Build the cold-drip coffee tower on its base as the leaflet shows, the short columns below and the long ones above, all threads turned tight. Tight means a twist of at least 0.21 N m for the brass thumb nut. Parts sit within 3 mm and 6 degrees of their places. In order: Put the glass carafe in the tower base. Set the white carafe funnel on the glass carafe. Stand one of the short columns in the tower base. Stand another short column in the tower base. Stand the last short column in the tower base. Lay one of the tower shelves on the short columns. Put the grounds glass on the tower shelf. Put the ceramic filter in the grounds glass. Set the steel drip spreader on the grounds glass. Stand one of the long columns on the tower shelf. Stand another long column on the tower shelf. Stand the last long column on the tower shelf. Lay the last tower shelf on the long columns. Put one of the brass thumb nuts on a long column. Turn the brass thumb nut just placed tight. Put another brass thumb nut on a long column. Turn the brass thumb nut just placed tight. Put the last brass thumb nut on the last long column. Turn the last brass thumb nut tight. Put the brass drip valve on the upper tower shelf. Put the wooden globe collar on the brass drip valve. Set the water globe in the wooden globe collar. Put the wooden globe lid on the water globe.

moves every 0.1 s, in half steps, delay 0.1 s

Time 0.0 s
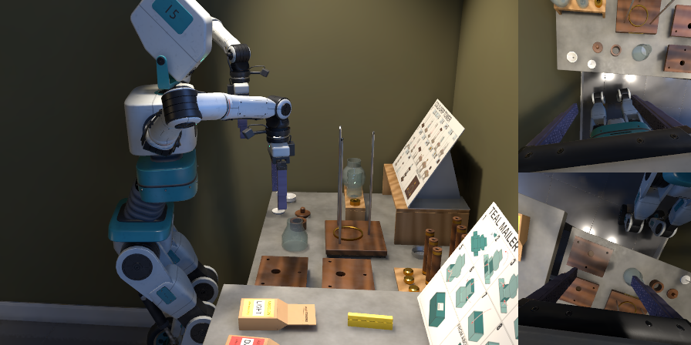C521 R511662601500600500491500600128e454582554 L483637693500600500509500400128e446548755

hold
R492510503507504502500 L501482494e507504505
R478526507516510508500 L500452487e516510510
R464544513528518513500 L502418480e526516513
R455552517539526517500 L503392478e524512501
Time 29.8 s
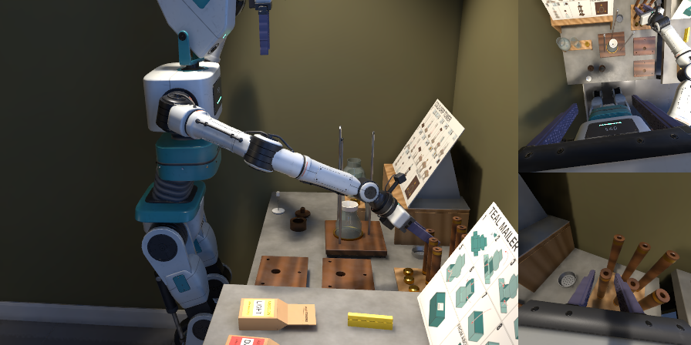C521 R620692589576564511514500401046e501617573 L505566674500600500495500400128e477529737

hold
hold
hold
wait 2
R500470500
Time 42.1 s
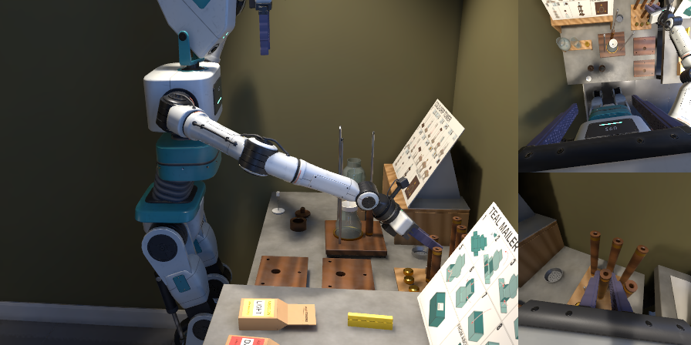C521 R619686575576564510513500401022e497615567 L505566674500600500495500400128e477529737

R482418516
R466412532501496502500e475412461
R449410548501494502500e466416460
R441410557501492502500
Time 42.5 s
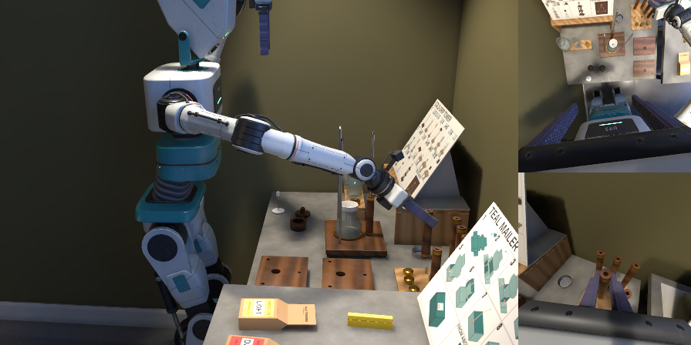C521 R612667581576564512515500401022e492597559 L505566674500600500495500400128e477529737

R439410561501490502500
R439410561501488502500
R440410560500488500500
R441408561500488500500
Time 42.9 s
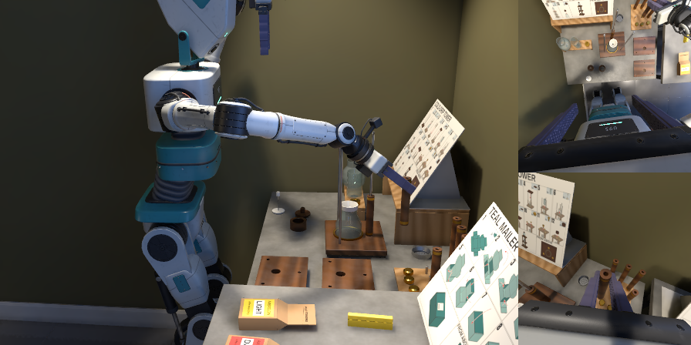C521 R599647594575564517522500403022e482588552 L505566674500600500495500400128e477529737

R441408561501488502500e466464486
R440408560501488502500e470464491
R440410560500488503500
R440408560500490503500
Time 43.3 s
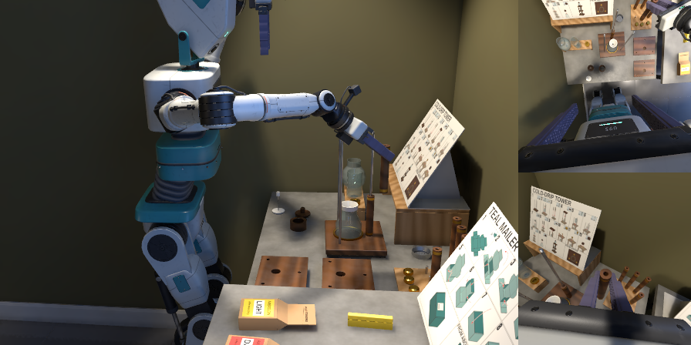C521 R586627606573564523530500405022e474581549 L505566674500600500495500400128e477529737

R441408561500488500500
R441408561500488500500
R440410560501488502500e487464506
R443414557501490502500e489462509
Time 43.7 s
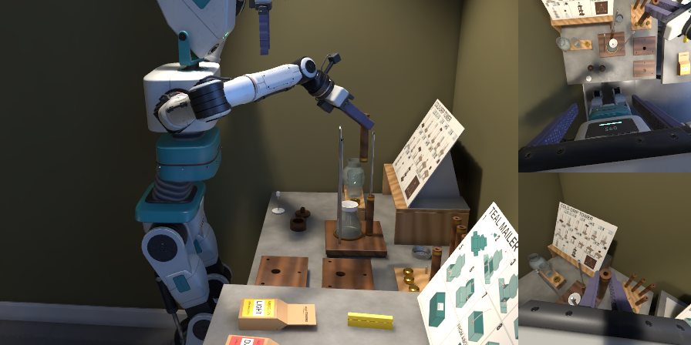C521 R573608619571564528537500407022e471574549 L505566674500600500495500400128e477529737

R450420552500492500500e493466511
R458440543e496472511
R468460533
R480488520
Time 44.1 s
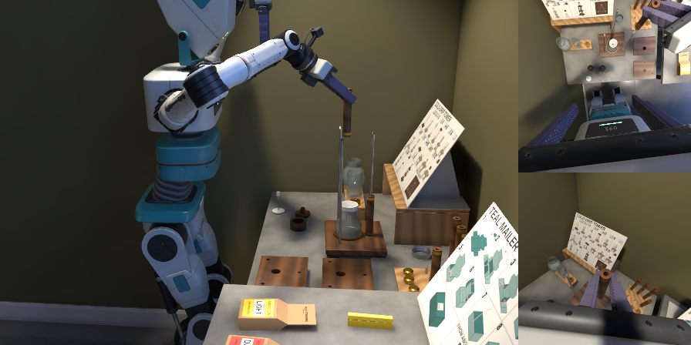C521 R564594628570564530540500408022e470568552 L505566674500600500495500400128e477529737

R489510511
R495514504
L500500500
R500500500500498500500
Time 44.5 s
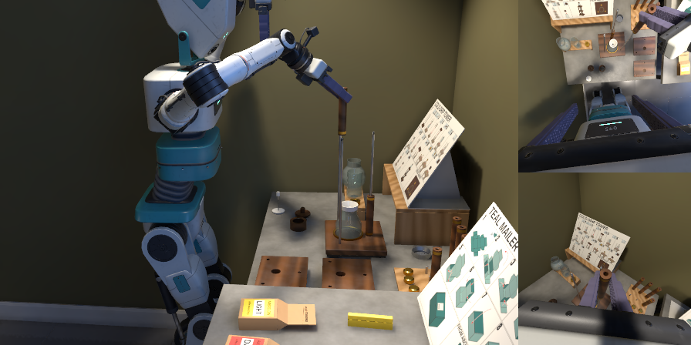C521 R563596630570564531540500409022e469568551 L505566674500600500495500400128e477529737

hold
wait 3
R500502500
R500506500500500503500
R500508500
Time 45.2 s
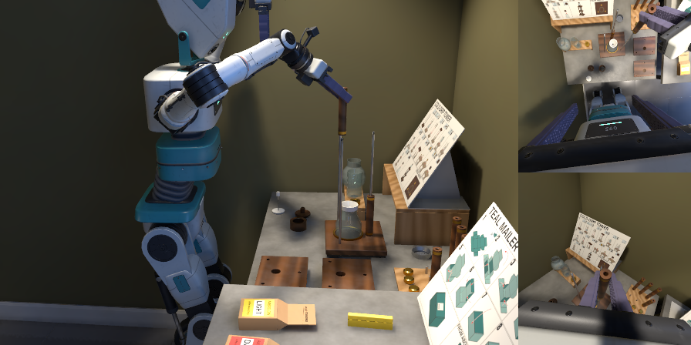C521 R563596630570564531541500409022e470569551 L505566674500600500495500400128e477529737

R500508500
R500510500
R500510500
R500510500
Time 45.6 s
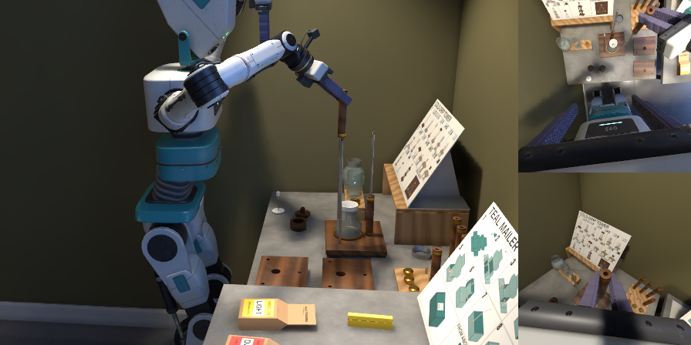C521 R563598630569565531541500409022e470569551 L505566674500600500495500400128e477529737

R500510500
R500512500
R500510500
R500506500
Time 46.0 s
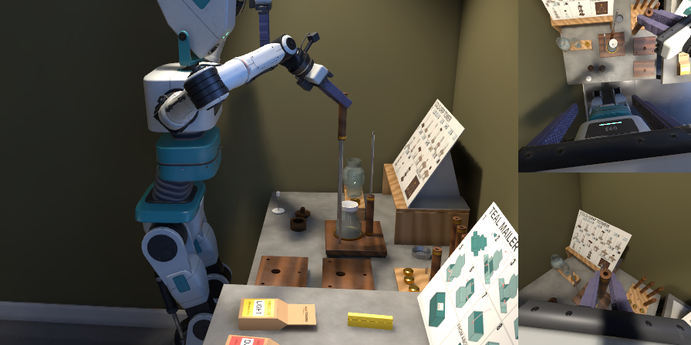C521 R563600630569565531541500409022e470570551 L505566674500600500495500400128e477529737

hold
hold
hold
R499520498
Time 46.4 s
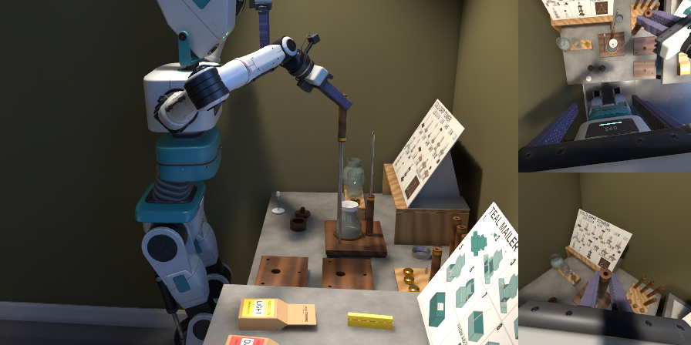C521 R563601630569565531541500409022e470570551 L505566674500600500495500400128e477529737

R499544498500500503500
R499570498
R500586500e504522492
R498594501e505522493
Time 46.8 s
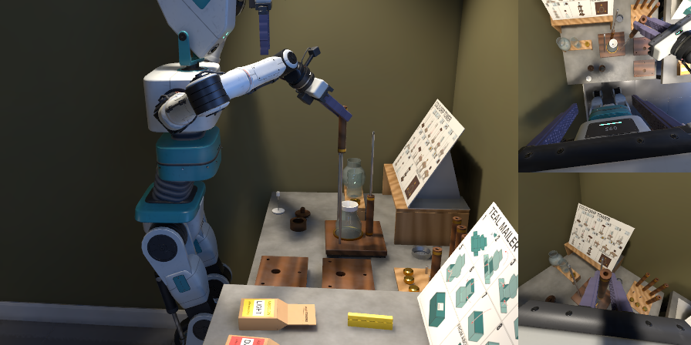C521 R563615630569565531541501409022e471575549 L505566674500600500495500400128e477529737

R498594501e508528494
R500596500e511534494
R500596500e515536496
R500596500e516538498
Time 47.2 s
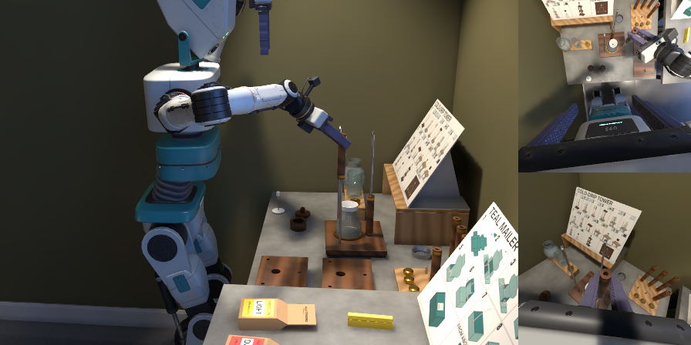C521 R563636630569566531541500409022e473582548 L505566674500600500495500400128e477529737

R500596500e518538501
R500596500e517538502
R500596500e519542505
R500596500e521548507
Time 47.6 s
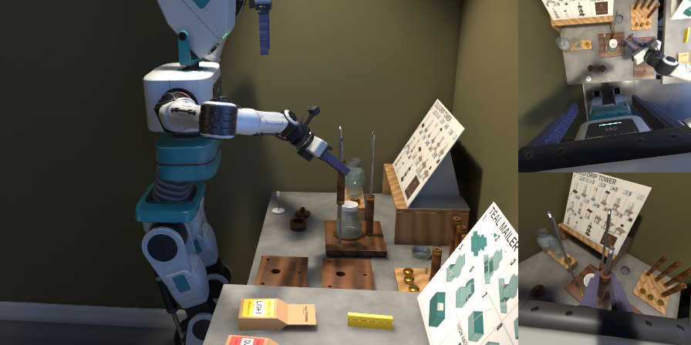C521 R563657630569566531541501409022e477591549 L505566674500600500495500400128e477529737

R500594500e521546507
R500592500 Le500498500
R500588500e508566507
R500574500e502558503
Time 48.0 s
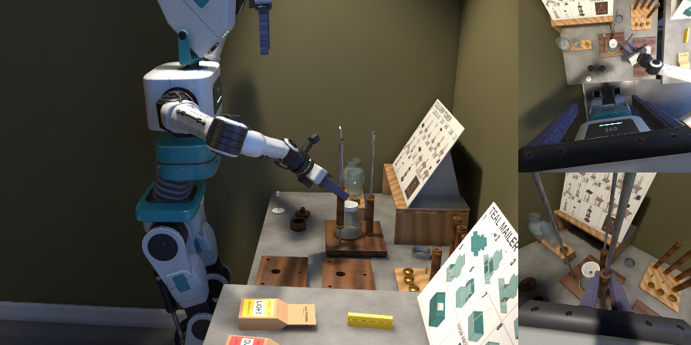C521 R563677630568566531541501409022e480603550 L505566674500600500495500400128e477529737

R500554500e502544506
R500536500e498536504
R500524500e497526502
Re498512501
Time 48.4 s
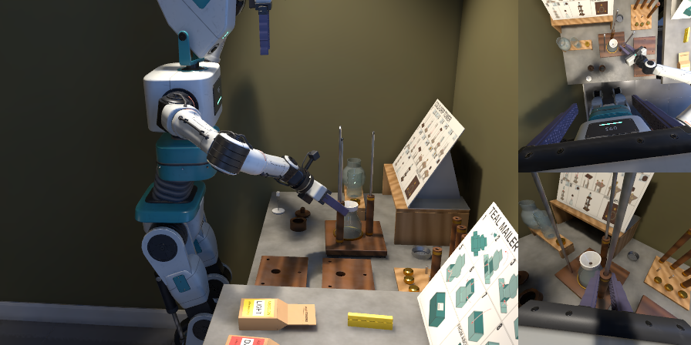C521 R563686630569566531541501409022e480611551 L505566674500600500495500400128e477529737

R500504500
hold
hold
R500502500500500500515
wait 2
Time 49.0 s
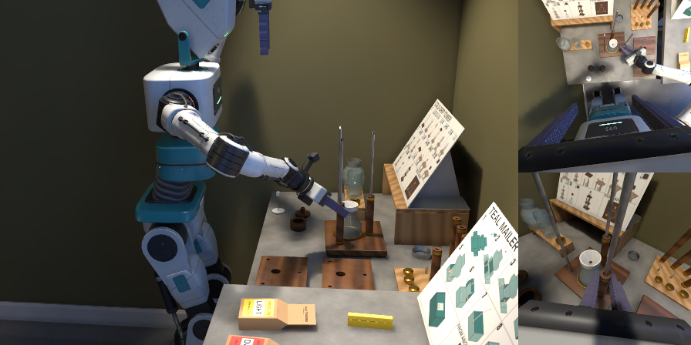C521 R563687630569566531541500409022e480611551 L505566674500600500495500400128e477529737

hold
hold
R500498500
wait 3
R476490489
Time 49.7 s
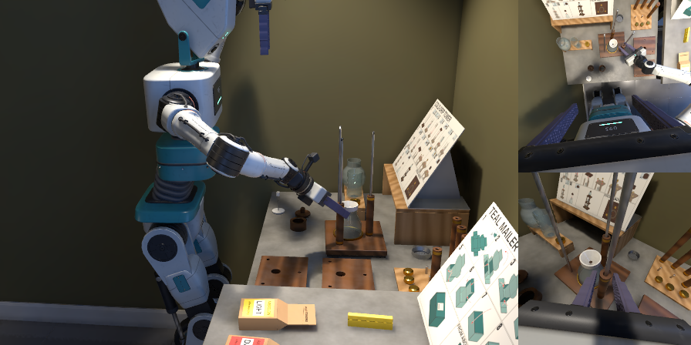C521 R563687630569566531541501409037e480611551 L505566674500600500495500400128e477529737

R453482476
R450480468
R464482464
R500488454500504497500
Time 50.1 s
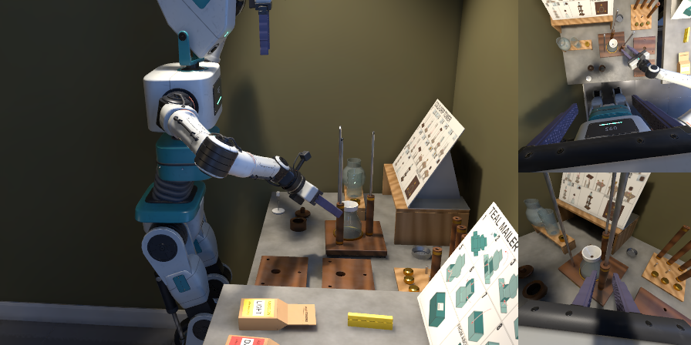C521 R554683625569566531541500409037e469609545 L505566674500600500495500400128e477529737

R537496440501508494500
R567498424501516492500
R583496412501524489500e490528500
R588496408502528486500e485556504
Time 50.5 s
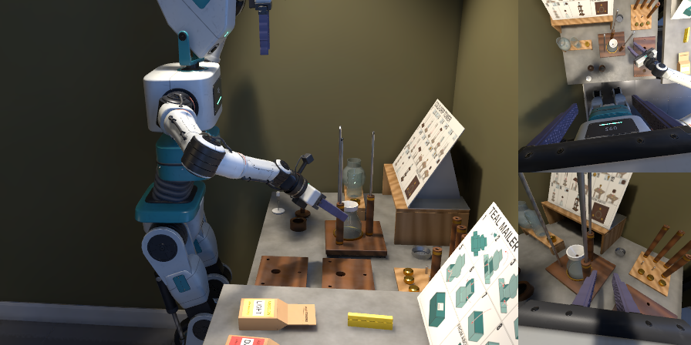C521 R564682610575562525533499405037e466611544 L505566674500600500495500400128e477529737

R585498405502528486500e485570510
R587496404503530485500e489580519
R589496402502530483509e495590529
R590498401500530484500e500602546
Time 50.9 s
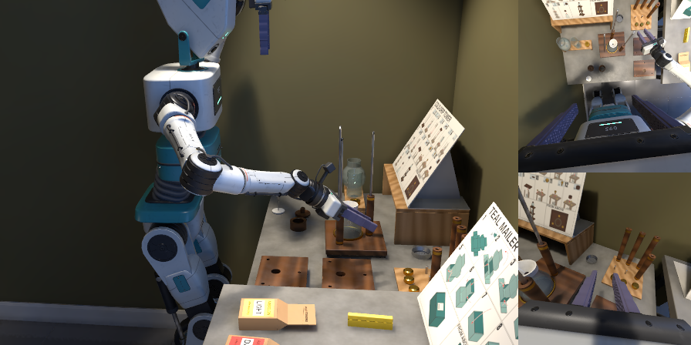C521 R583681590584553510512499401037e464627547 L505566674500600500495500400128e477529737

R587500401500530484500e508612565
R577506407502528486500e519596569
R565510418501524489500e528570565
R551508439499514493500e530536545
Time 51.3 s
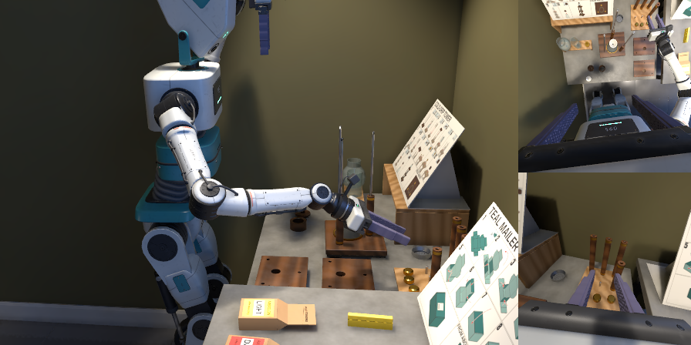C521 R600681569589544493492500400046e468645560 L505566674500600500495500400128e477529737

R535504460499506496500
R520500480
R508500494500502500500
hold
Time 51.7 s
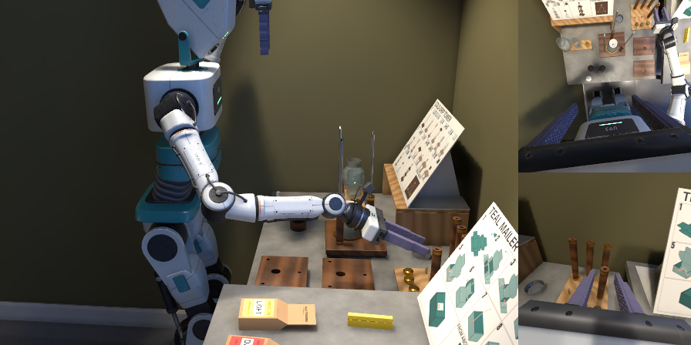C521 R607682562590542489488500401046e472646563 L505566674500600500495500400128e477529737

hold
hold
hold
hold
R514512499
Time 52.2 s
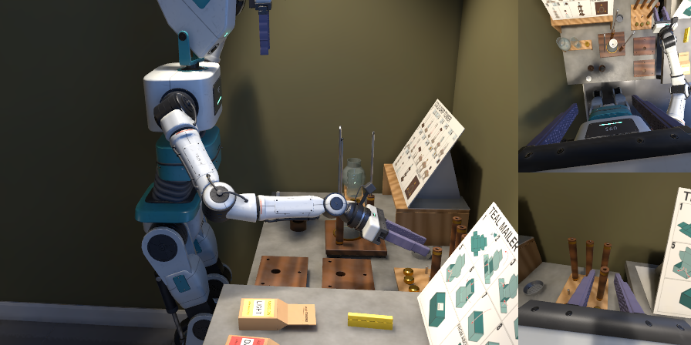C521 R607682562590542489487500401046e472646563 L505566674500600500495500400128e477529737

R529524498
R536528497
R534528498
R530526496
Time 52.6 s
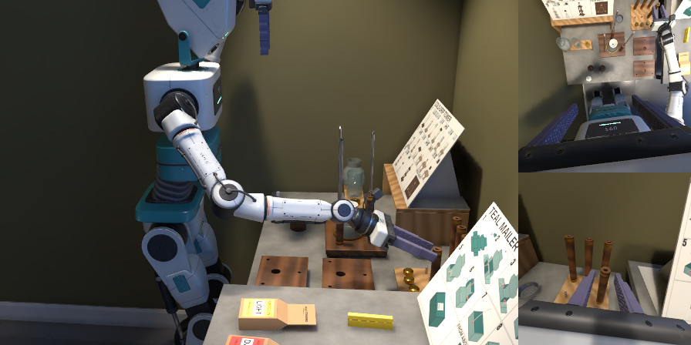C521 R614688561590542489488500401046e479646568 L505566674500600500495500400128e477529737

R528524496
R516514498
hold
hold
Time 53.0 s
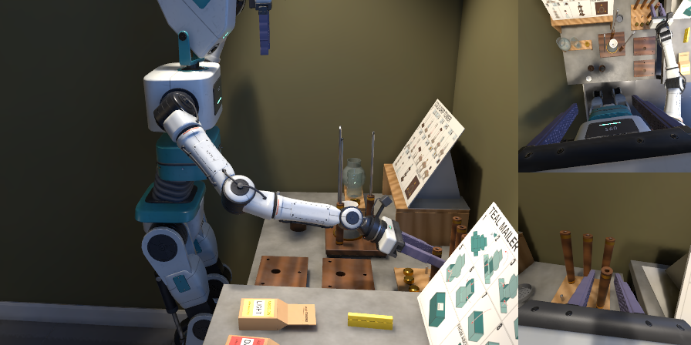C521 R618691561590542489487500401046e484645572 L505566674500600500495500400128e477529737

R500500500500500500467
hold
hold
hold
hold
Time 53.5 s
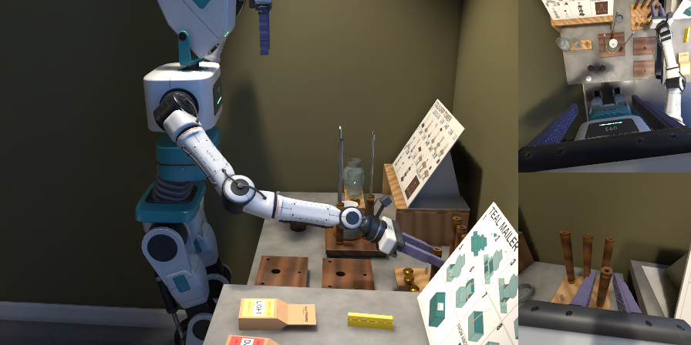C521 R618691561590542489487500401024e484645572 L505566674500600500495500400128e477529737

hold
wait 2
R500470500
R498438501
R493422513
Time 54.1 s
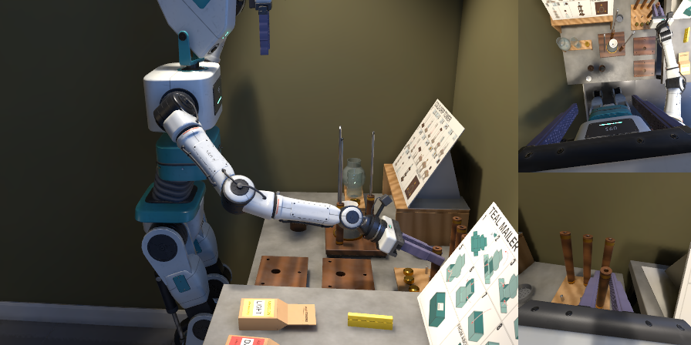C521 R618687561590542488487500401023e483644569 L505566674500600500495500400128e477529737

R485418530500498500500e481484469
R473418557500494500500
R460420582500488500500
R455422594500480500500
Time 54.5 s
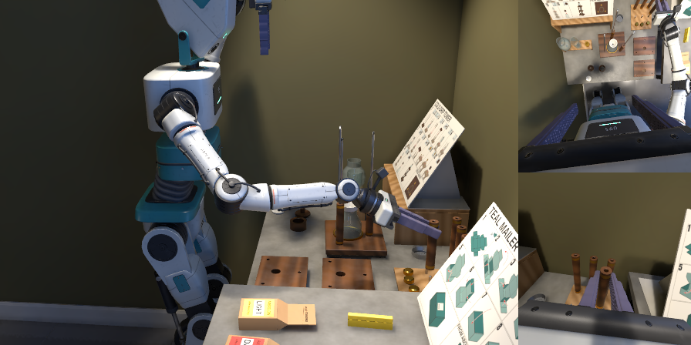C521 R613669570590542491490500400023e477642563 L505566674500600500495500400128e477529737

R456420596500476500500
R454424597501474502500
R453422598501472502500e493466472
R454420600500472500500e499464476
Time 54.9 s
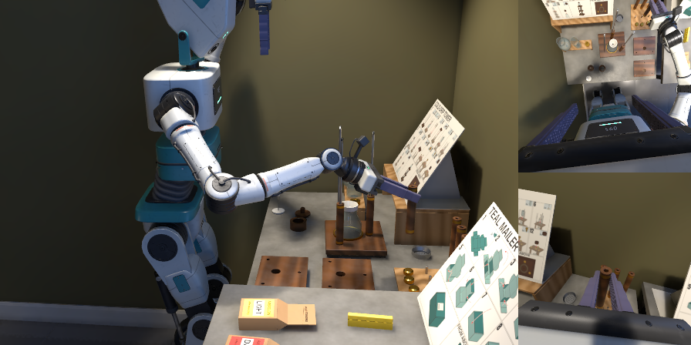C521 R603652591590542506507500400023e474636557 L505566674500600500495500400128e477529737

R454422600500472500500
R453422598502472499500
R453420598503472500500
R453418598501472502500
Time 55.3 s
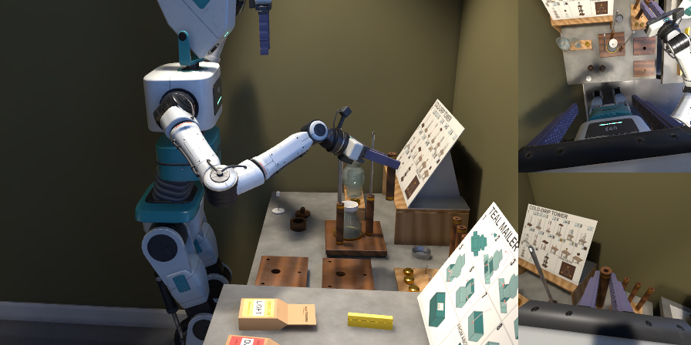C521 R593635612588542524527500404023e476630555 L505566674500600500495500400128e477529737

R453420598500472500500
R453420598500474500500
R453420598500474500500
R451420597500474500500
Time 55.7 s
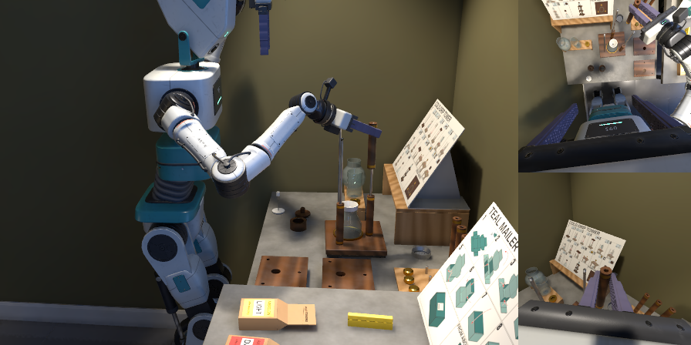C521 R582617633581542541545500411023e485625558 L505566674500600500495500400128e477529737

R450422595500474500500
R452424591502478499500
R456428586502482499500
R463442573500488500500
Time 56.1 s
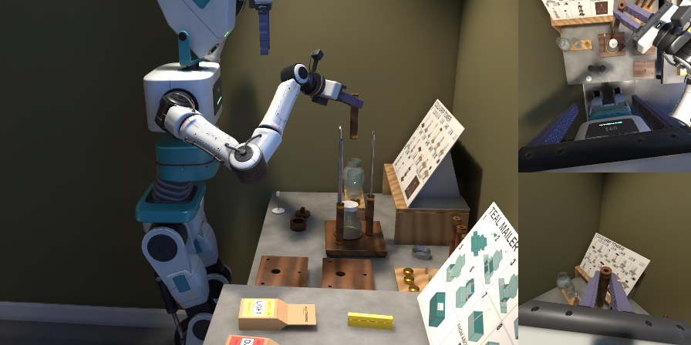C521 R572600653573542554560500420023e496617566 L505566674500600500495500400128e477529737

R471460556e534464530
R482488535e516486518
R491512517e503506508
R498514507503498500500
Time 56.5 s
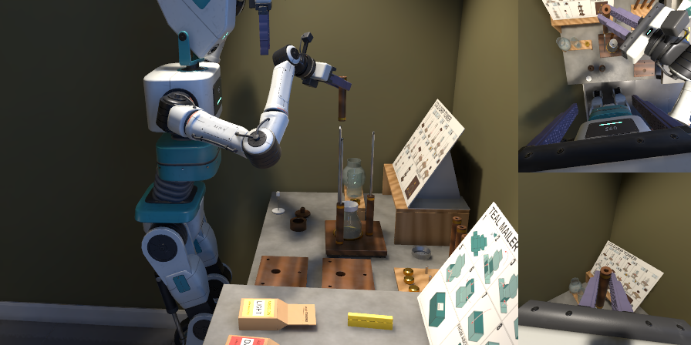C521 R566594664571542557563500422023e501614571 L505566674500600500495500400128e477529737

hold
R500500500
hold
R500500500
hold
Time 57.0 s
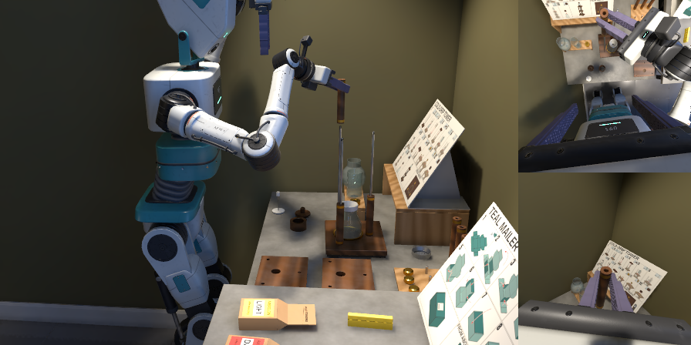C521 R566595665570542558563500423023e500615571 L505566674500600500495500400128e477529737

hold
R499502498498500501500
R499504498
R499506498498500501500
R499510498
R500510500
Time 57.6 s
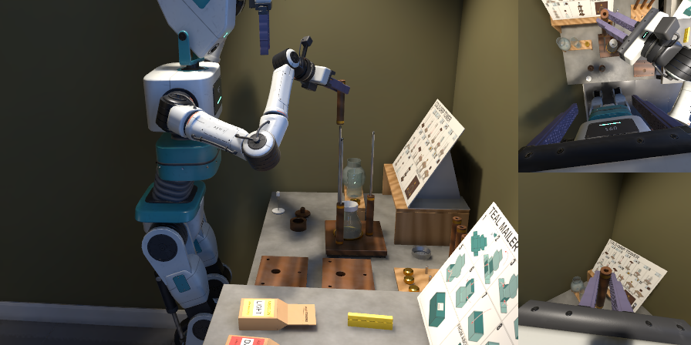C521 R566597664570543557563500423023e500615570 L505566674500600500495500400128e477529737

R500510500
R498510501
R500510500
R500512500
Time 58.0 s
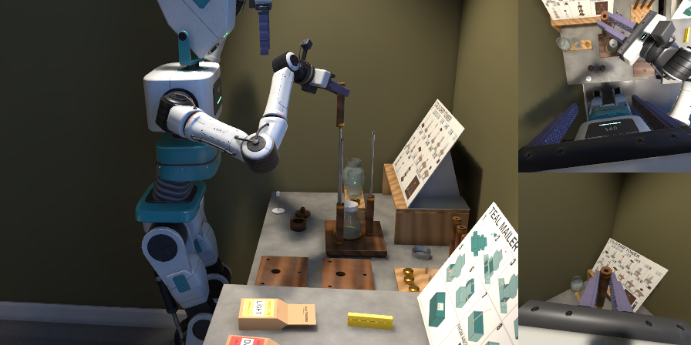C521 R566599664570543557563500423023e499616570 L505566674500600500495500400128e477529737

R500512500
R500508500
hold
hold
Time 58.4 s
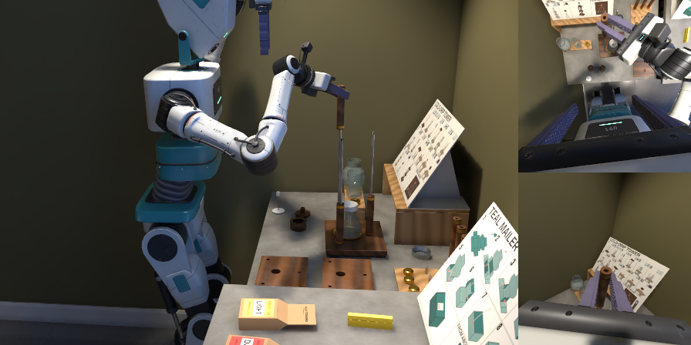C521 R566600665570543557563500423023e499617570 L505566674500600500495500400128e477529737

R499520498498500501500
R499544498
R499570498
R499586498
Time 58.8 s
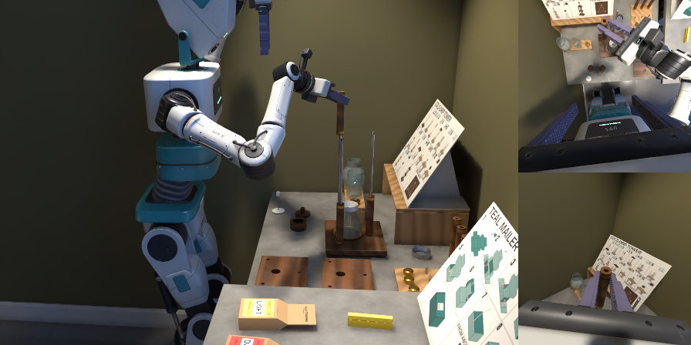C521 R566609665570543557563500423023e496623568 L505566674500600500495500400128e477529737

R500594500
R500596500
R499596498
R499598498
